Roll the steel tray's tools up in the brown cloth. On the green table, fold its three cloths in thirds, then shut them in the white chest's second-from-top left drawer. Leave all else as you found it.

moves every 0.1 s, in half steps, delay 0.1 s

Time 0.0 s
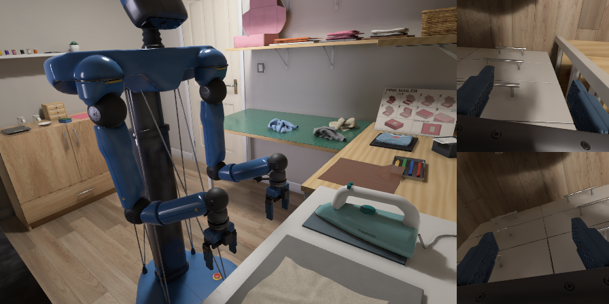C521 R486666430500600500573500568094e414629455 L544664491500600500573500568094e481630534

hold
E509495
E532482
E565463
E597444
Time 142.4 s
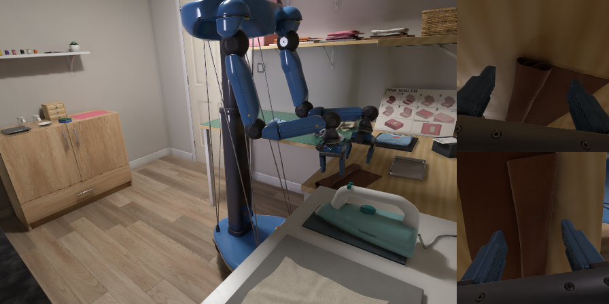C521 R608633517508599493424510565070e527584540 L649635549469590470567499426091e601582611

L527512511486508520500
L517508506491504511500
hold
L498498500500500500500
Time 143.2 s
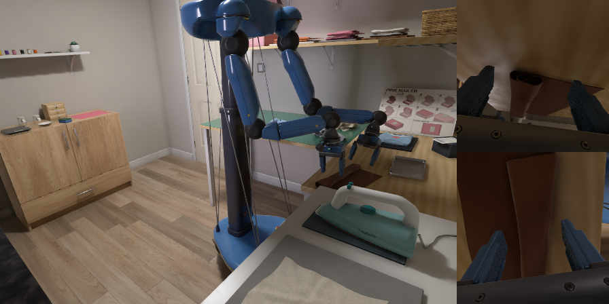C521 R608633517508599493424510565070e527584540 L654637551456582464563500423094e610579609

L480490486510498481496
L474486485512498479500
L474484485514500476496
L474486483514500476500
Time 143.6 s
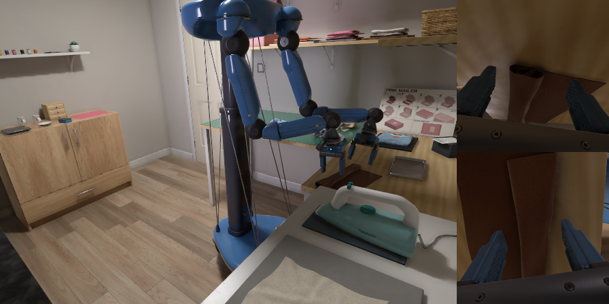C521 R608633517508599493424510565070e527584540 L651635549466589469564498423090e604581610

L472488479512498479496
R502500502500506500500 L467494475514498478500
R504502502500514500500 L461500472514500478496
R504502502502516500500 L456504468514500478500
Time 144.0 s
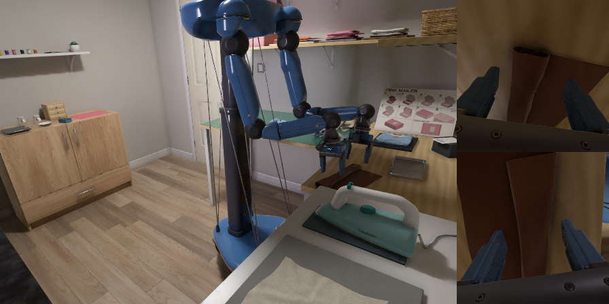C521 R608633517508599493426510566070e527584540 L645633544483596479564494424082e596583610

R504500502502516502503 L456504466514500476496
R504500500500516502500 L454504467514500478500
R504502500500514500500 L457504470514500480500
R502502502502508500500 L474502483509500487500
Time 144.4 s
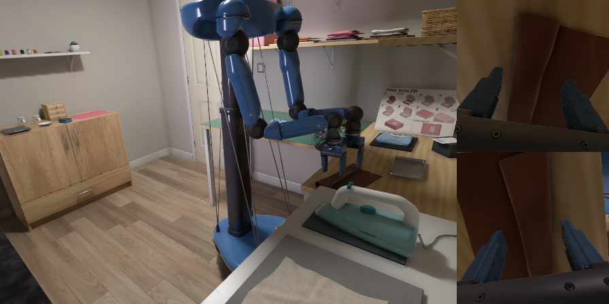C521 R610634517506600493435509576070e529584539 L634634536502600491563492423074e590584608

L491500495
hold
R500498500 L500500502500500500497
hold
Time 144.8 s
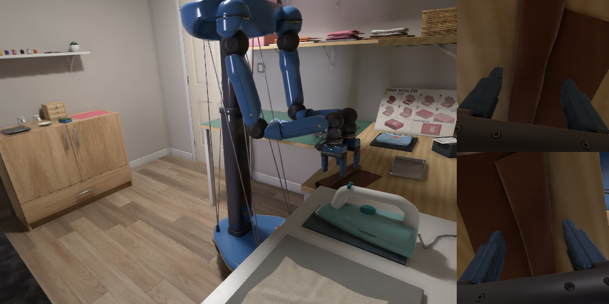C521 R610634517506600494437509577073e529584539 L632634534506600493563491423074e589584608

hold
L500498498
hold
L500500500
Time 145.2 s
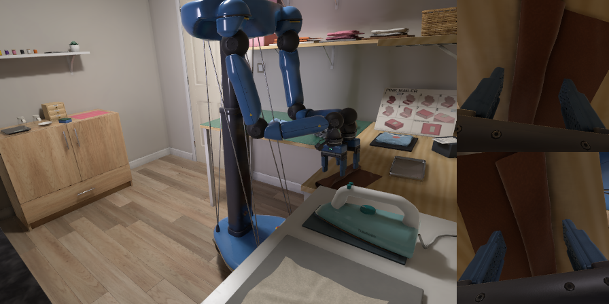C521 R610634517506600494437509577073e529584539 L632634534506600493563491423071e589584608

hold
hold
R500508500 L500508500
R498518500 L500516500
R498522500 L500520500
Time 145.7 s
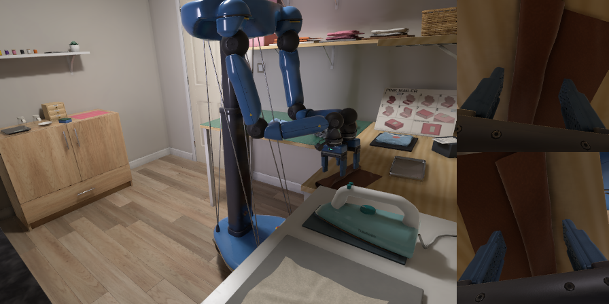C521 R610634517506600493437509577073e529584539 L632635534506600493563491422071e589584608

R500520500 L500520502
R500518500 L500518502
R500516500 L500516500
R500516500 L500516500
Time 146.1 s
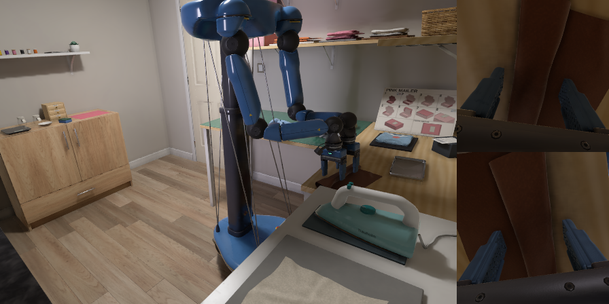C521 R610639517506600494437509577073e529584539 L632639535506600494563491422071e589584608

R500516500 L500516500
R500508500
L500502500
hold
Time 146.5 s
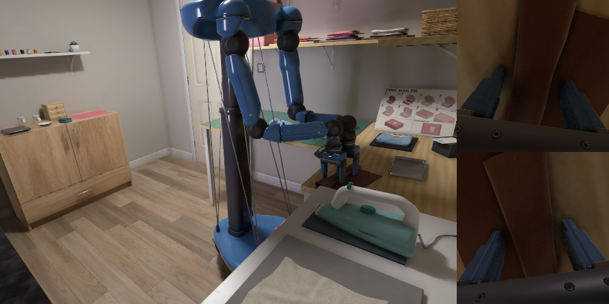C521 R610642517506600494437509577073e529584539 L632642535506600494563491422071e589584608

L498500500
R500500500500500500496 L498500500500500500496
hold
R500500500500500500496 L500500500500500500496
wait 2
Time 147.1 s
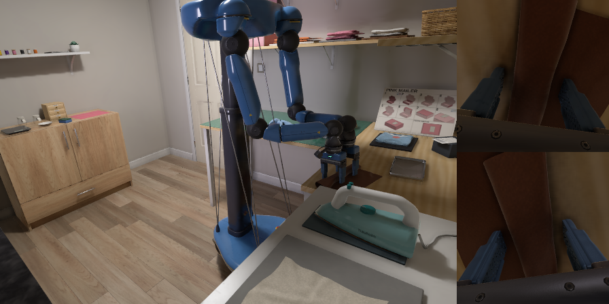C521 R610642517506600494437509577069e529584539 L632643535506600493563491423067e589584608

R500500500500500500496 L500498500500500500496
hold
R500500500500500500496 L500500500500500500496
L500500500500500500497
R498498500498500500495
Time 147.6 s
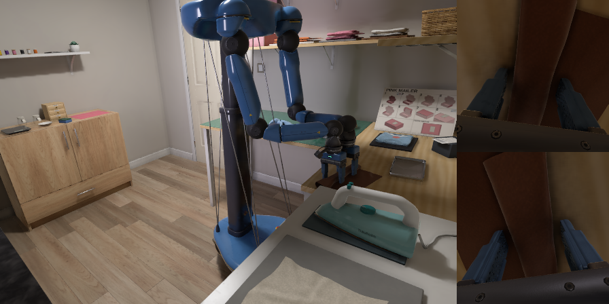C521 R610642517506600494437509577065e529584539 L632643534506600494563491423063e589584608

hold
R500500502
R500500502502500500496 L500500500500500500496
R500500500
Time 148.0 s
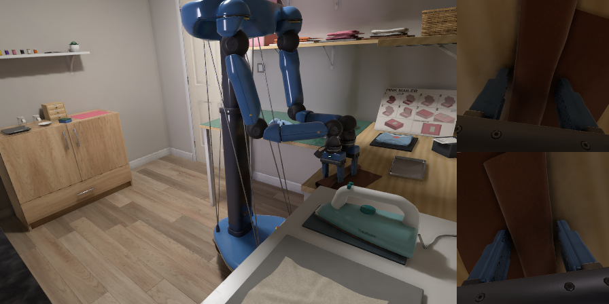C521 R610642517506600493437509577060e529584540 L632643534506600494563491423060e589584608

R500500500500500500497 L500500500500500500496
R500500500
hold
R500500500500500500496 L500500500500500500496
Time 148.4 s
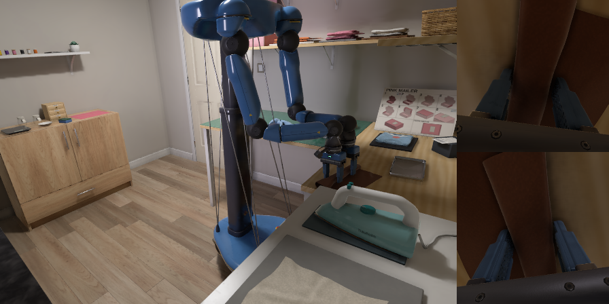C521 R610642517506600493437509577053e529584539 L632643534506600494563491423052e589584608

hold
R500500500500500500496 L500500500500500500497
hold
R500500500500500500496 L500500500500500500496
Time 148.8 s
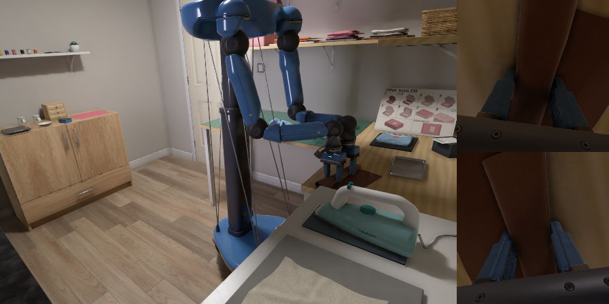C521 R610642517506600493437509577045e529584539 L632643534506600494563491423045e589584608

hold
R500500500500500500497 L500500500500500500497
hold
L500500500500500500497
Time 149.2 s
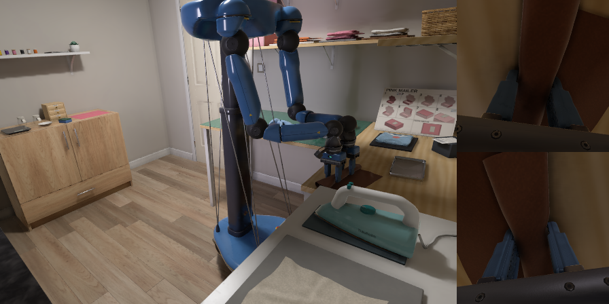C521 R610643517505600493437509577038e529584539 L632643534506600494563492422038e589584608

hold
hold
hold
hold
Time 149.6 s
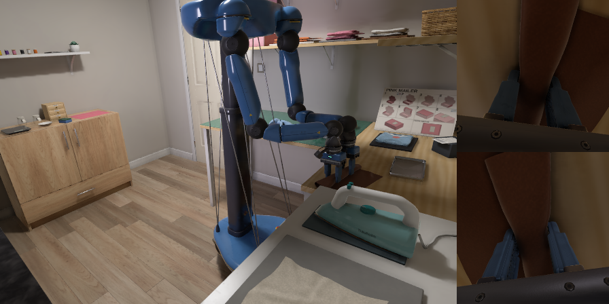C521 R610643517505600493437509577038e529584539 L632643534506600494563492422035e589584608

hold
L500498500500500500503
hold
hold
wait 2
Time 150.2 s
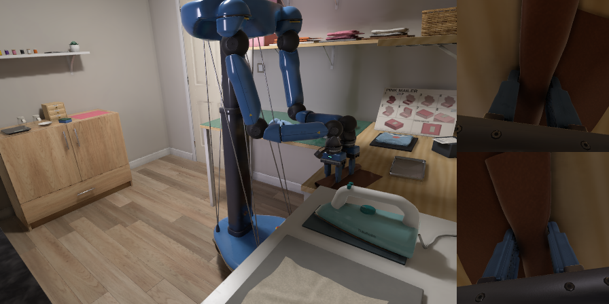C521 R610643517505600493437509577038e529584539 L632643534506600494563492422038e589584608

L498500500500500500497
hold
hold
hold
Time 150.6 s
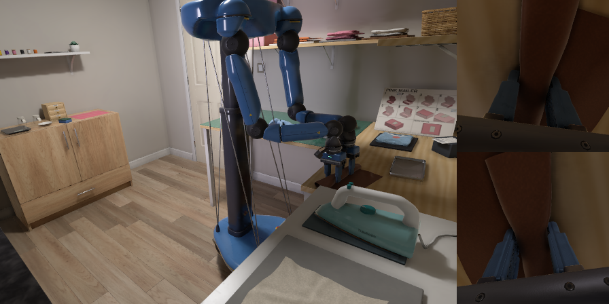C521 R610643517505600493437509577038e529584539 L632643534506600494563492422036e589584608

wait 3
L500500500500500500503
hold
hold
L500498500500500500497
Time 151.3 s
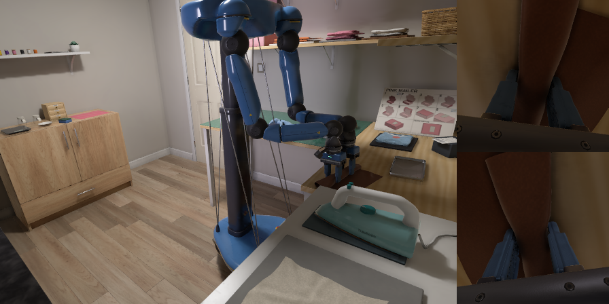C521 R610643517505600493437509577038e529584539 L632643534506600494563492422039e589584608

hold
hold
L500500500500500500496
hold
hold
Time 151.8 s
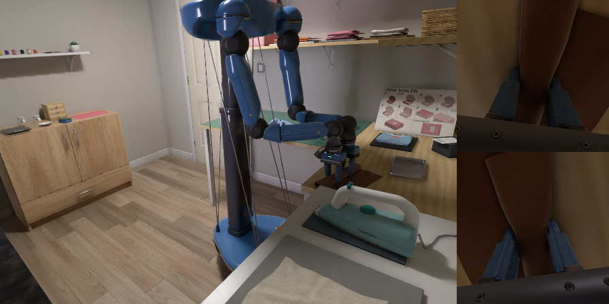C521 R610643517505600493437509577038e529584539 L632643534505600494563492422035e589584608

hold
hold
L500500500498500500503
hold
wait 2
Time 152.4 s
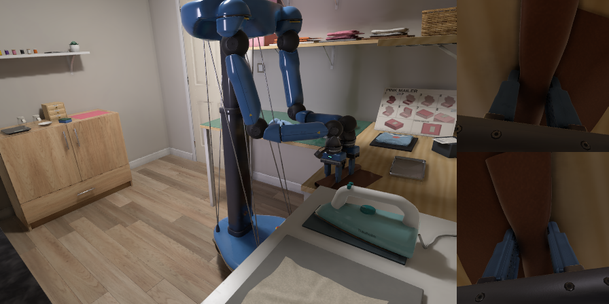C521 R610643517506600493437509577038e529584539 L632643534505600493563491423038e589584608

hold
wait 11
R500500500500500500496 L500500502500500500496
hold
R500500500500500500496 L500500500500500500496
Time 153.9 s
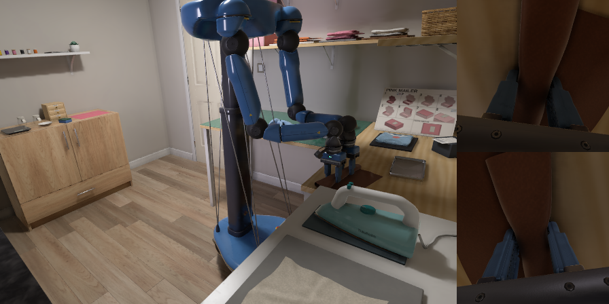C521 R610643517505600493437509577038e529584539 L632643535505600493563491423038e589584608

R498500500500500500505
L500498500500500500496
R500498500500500500506
L500500500500500500497
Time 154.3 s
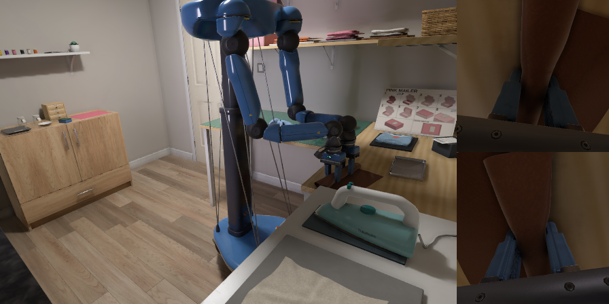C521 R610643517505600493437509577034e528584539 L632643534505600493563491423031e589584608

hold
hold
hold
R500500500500500500496 L498498500500500500497
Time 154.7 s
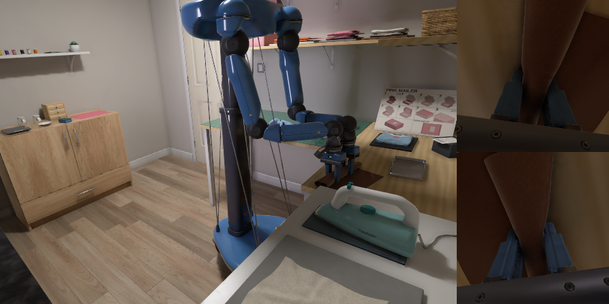C521 R610642517506600493437509577030e529584539 L632643534505600493563491422028e589584608

hold
R500500500500500500497 L500500500
hold
R500502500500500500496 L502502500500500500496
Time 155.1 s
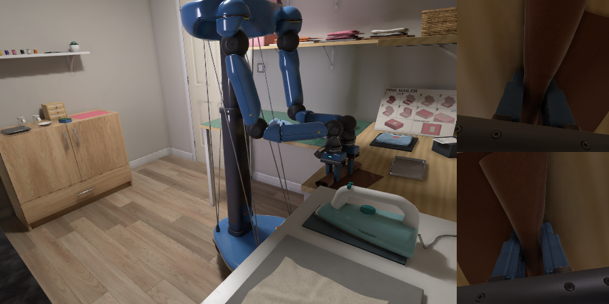C521 R610642517506600493437509577024e529584539 L631643534505600493563491422026e589584608

hold
L500502500500500500496
hold
hold
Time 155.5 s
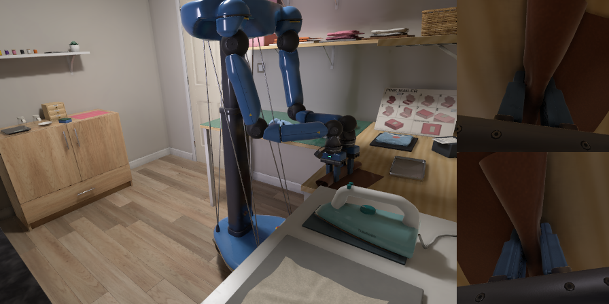C521 R610642517506600493437509577023e529584539 L632643534505600493562491422023e589584608

L500502500
hold
hold
hold
